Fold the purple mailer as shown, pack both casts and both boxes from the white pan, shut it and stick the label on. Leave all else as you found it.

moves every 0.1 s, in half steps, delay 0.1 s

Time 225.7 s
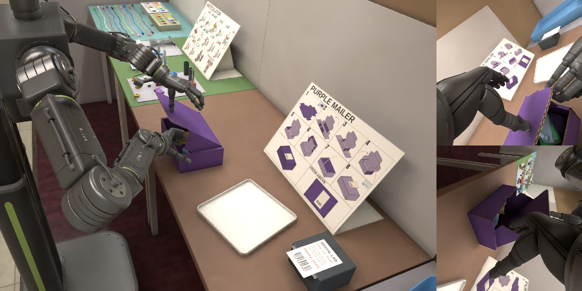C536 R487668470573564525468501595081t512490603i518589604m503589606r489590602l477587586e454615367 L485647499530595492409531526080t516509602i518411604m503411605r489410602l476412586e419631576

R593486498483510542500 Lt500498501
R616492524483514539500 Lt499498501
R627498541481516538500 Lt502499500
R631500554481516535500 Lt501500500
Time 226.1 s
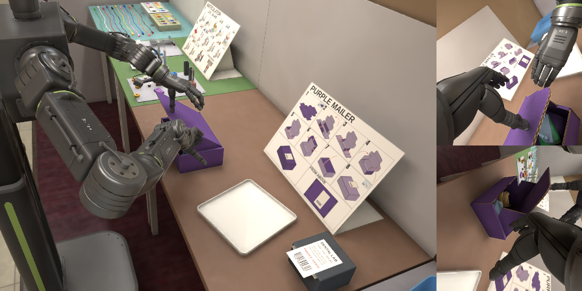C536 R503667470559580513474504596081t512489603i518589604m503589606r489590602l477587586e464612374 L485647499530595492409531526080t515507603i518411604m503411605r489410602l476412586e419631576

R624506566480518537500 Lt499501500
R604514586480518537500 Lt501502500
R571522607478520538500 Lt500503499
R530532625477520537500e570526661 Lt500503499
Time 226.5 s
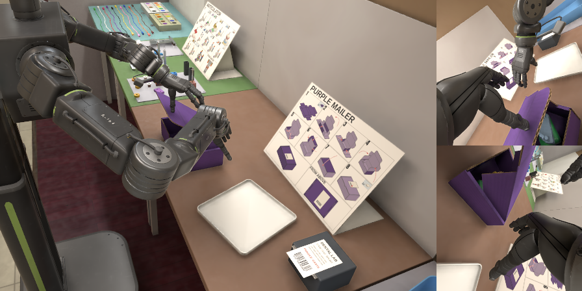C536 R520670481542591499481510598081t512489603i518589604m503589606r489590602l477587586e477617393 L485647499530595492409531526080t515507603i518411604m503411605r489410602l476412586e419631576

R496540636478518535500e555524665 Lt501504498
R473544638478518532500
R466540623483516528500
R472528586487512518500 Lt499502499
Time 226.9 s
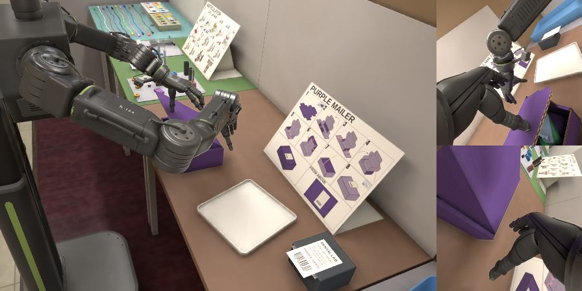C536 R519676501524596485488518598081t512489603i518589604m503589606r489590602l477587586e485620417 L485647499530595492409531526080t515509602i518411604m503411605r489410602l476412586e419631576

R481516546 Lt497501500
Lt501500500
Lt501499500
Lt501499500
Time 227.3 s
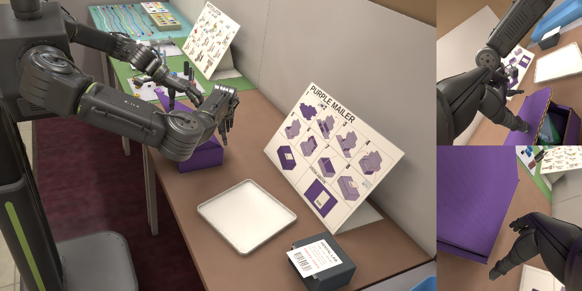C536 R517678507520596481490521597081t512489603i518589604m503589606r489590602l477587586e485621424 L485647499530595492409531526080t515509602i518411604m503411605r489410602l476412586e419631576

Lt500499500
Lt498498501
Lt501499501
Lt501501501
Lt500502500
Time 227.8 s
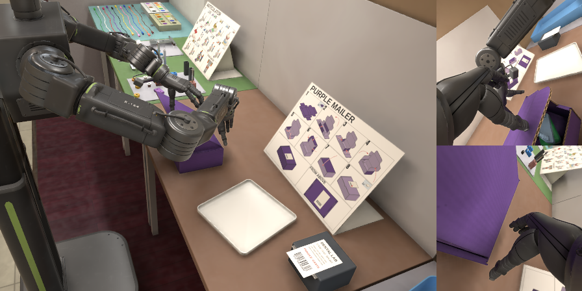C536 R517679507520596482490521597081t512489603i518589604m503589606r489590602l477587586e485621424 L485647499530595492409531526080t514507603i518411604m503411605r489410602l476412586e419631576

R487504501 Lt499503500
R473512504 Lt500503499
R467520507 L487512501500502500500t499504499
R474524505 L470534504500504500500t501504498
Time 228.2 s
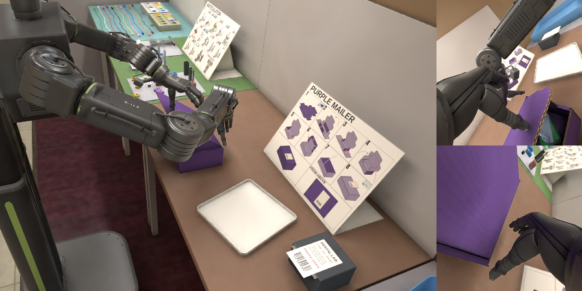C536 R515680507520596482490521597081t512489603i518589604m503589606r489590602l477587586e485622424 L485647499530595492409531526080t514508604i518411604m503411605r489410602l476412586e419631576

R486520503 L452564499t500504498
R492512500 L442592492t502504498
L444614485t499503498e439560495
R496502499 L451630484t500503499e439560489
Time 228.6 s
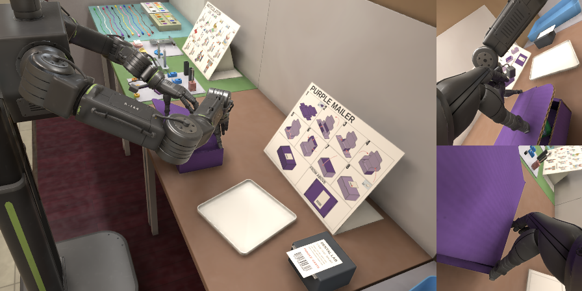C536 R513683508520596482490521597081t512489603i518589604m503589606r489590602l477587586e484624424 L479657499529595491409531528080t515511602i518411604m503411605r489410602l476412586e411638577

L466630488t497502499e446552488
L482616493t502502500
Rt502501501 L496592499499500496500t502501500
L506568506496498490500t501500500
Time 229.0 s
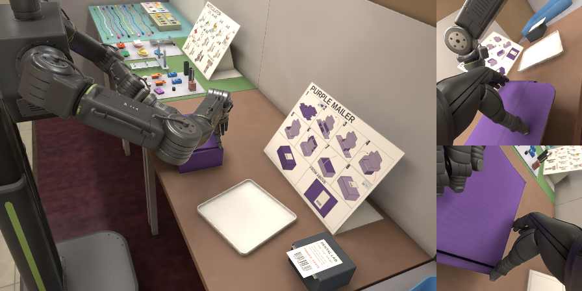C536 R513683507520596481490521597081t512489603i517589604m503589606r489590602l477587586e484624424 L474676497529595491409531528080t513512602i518411604m503411605r489410602l476412586e404645575

Ri501501500 L513546510495494483500t501499500
Rt502502501 L517532514493492473500t498498500
L517520514493492473500t501498501
Lt498496501
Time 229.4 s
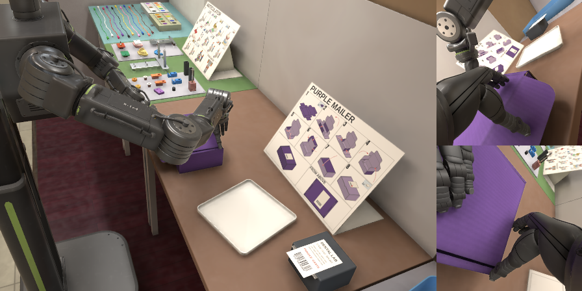C536 R513683507520596481490521597081t512489603i517589604m503589606r489590602l477587586e484624424 L476683499537592489411539524080t514513601i518411604m503411605r489410602l476412586e398649573

Rt503502501 L494502500499498493500t502496502
R499500499501500501500 L475496488501502504500t501494502
Rt503502501 L455496480t499494502e493502501
R499500499 L441496474500502500500t501494502
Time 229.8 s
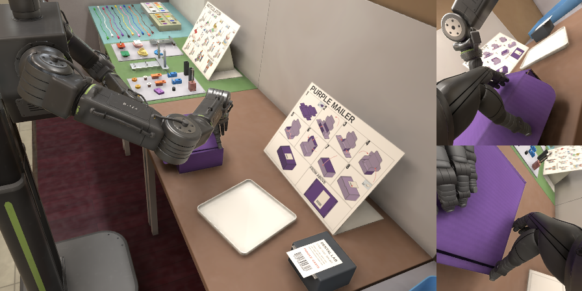C536 R513683507519596482490521597081t512489603i518589604m503589606r489590602l476587586e484624424 L475683498540591489412541523080t516512602i518411604m503411605r489410602l476412586e396650573

L444498477t499495502
L461498485499498496500t502497501
Rt503503501 Lt501499500
Lt501502500
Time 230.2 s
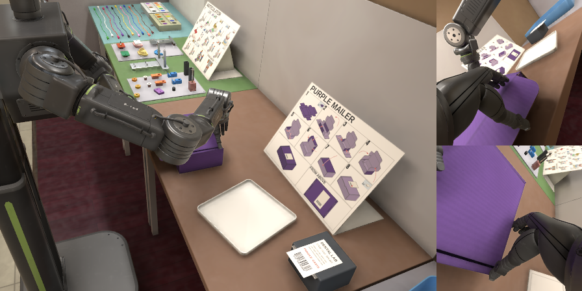C536 R513683507519596482490521597081t513489603i518589604m503589606r489590602l476587586e484624424 L467683495540591489412542524080t516506604i518411604m503410605r489410602l476412586e393652573

Lt499504500
Lt499504500
hold
R497502500 L499496501499498490500t497501500
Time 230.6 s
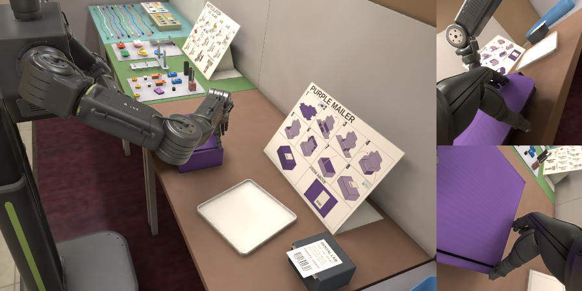C536 R513683507519596482490521597081t513489603i518589604m503589606r489590602l476587586e484624424 L467683495541591489412542523080t516510604i518411604m503410605r489410602l476412586e392652572

R494504500t502503501 L498490510495494477500
L503484514492492469500
L511478517492494469500
Rt503504502 L520476517495496474500
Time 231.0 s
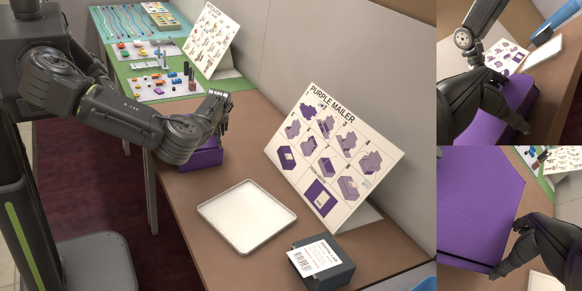C536 R513683508519596482490521597081t512489603i518589604m503589606r489590602l476587586e484624424 L467681497551585488417552519080t513511603i518411604m503410605r489410602l476412586e387654572

L530472516497498480500
L534472517497498486500
L537470517497498489500t498498501
Rt504504502 L539470517499500493500t497496501
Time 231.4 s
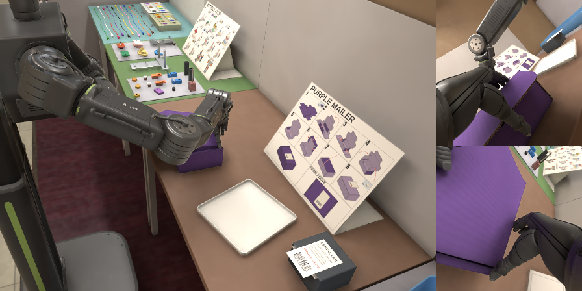C536 R513683507519596482490521597081t512489603i516589604m503589606r489590602l476587586e484624424 L471677499559579487422561517080t515514602i518410604m503410605r489410602l476412586e387653573

L542472517500500497500t496495502e537480512
Rt504505502i504500500 L548478518501500504500t496494502
L554484518503500509500t495493502i500503501
L555494516505502517500t495490503
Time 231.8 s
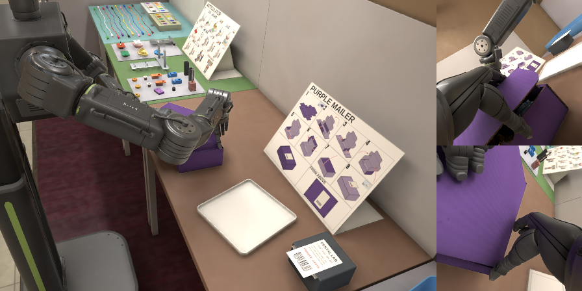C536 R513683508519596481491521597081t512489603i515589604m503589606r489590602l476587586e484624425 L477672501561578487423562516080t515517601i518407602m503410605r489410602l476412586e392651574

Ri505500500 L555504513508506526500t494488504i500507503
L545508509507506527500t494487504i500509504
Rt504506502i506500500 L531508506t494487504i500509504
Ri506500500 Lt495487504i501509503
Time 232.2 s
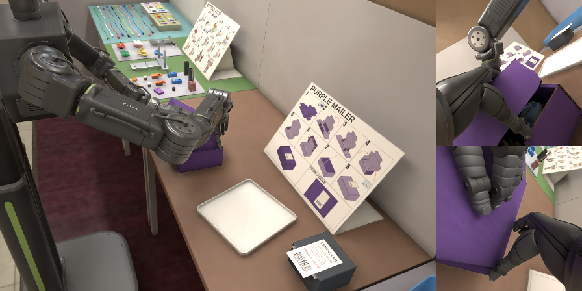C536 R513683508519596481491521597081t512488603i516589604m503589606r489590602l476587586e484624425 L485673503552584488418554519080t513514602i517408603m503410605r489410602l476412586e400646575

Ri506501500 Lt496488503
Rt503507502
Lt498493502
hold
